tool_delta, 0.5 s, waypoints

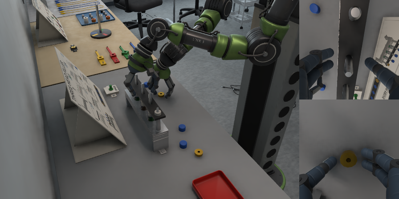R 19 729 1038, 2 100 0, 93 -1 -38, 42, tips 0 -30 146, 12 29 147, -12 29 146. L -52 579 847, 1 100 0, -92 1 -38, 54, tips 0 36 145, 12 -34 146, -12 -35 147. Base. Camera 1549, -3 59 80, 100 5 0

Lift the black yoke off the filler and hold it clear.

R500500500500500500499t500500500i500500500m500500500 L500500512500500500501t500500500i500500500m500500500 B500500500
